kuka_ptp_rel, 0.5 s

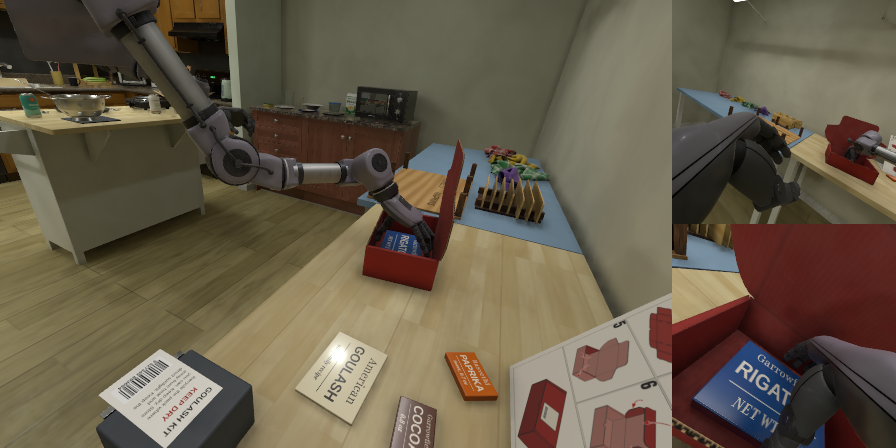R joints 24 7 62 -24 -62 56, 589 -408 861, 0 0 -100, 64 -77 0, 96, tips 15 -18 120, 27 112 121, 5 111 123, -17 112 119, -41 107 100. L joints -27 69 120 145 -21 -33, 380 251 1046, 6 -86 -50, -96 9 -26, 33, tips 15 -23 124, 23 -71 125, 5 -71 125, -13 -71 122, -33 -72 109. Torso joints 554. Base. Camera 47 -885 1241, 51 74 -44, 84 -53 7

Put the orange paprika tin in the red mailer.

R: PTP_REL {A1 -4.72, A2 2.98, A3 23.91, A4 5.84, A5 -17.67, A6 -8.16}
L: PTP_REL {A1 -0.09, A2 -0.08, A3 0.14, A4 -0.17, A5 0.09, A6 0.10}
L: GRIP(33.4)
